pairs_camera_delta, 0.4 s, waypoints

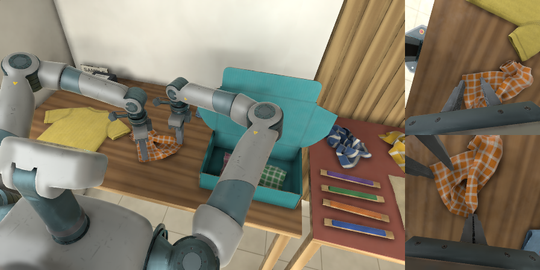R -94 22 1133, -4 70 71, 24 -68 69, 2. L -235 68 1079, -4 71 70, -28 -68 68, 46. Base. Camera 840, 3 -71 -70

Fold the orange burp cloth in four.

R: position x=+0 y=+0 z=+0 grip=-1 | L: position x=-1 y=+5 z=+6 rotation rx=+0.1 ry=+0.0 rz=+0.0 | base forward=+0 left=+0 turn_left=+0.0
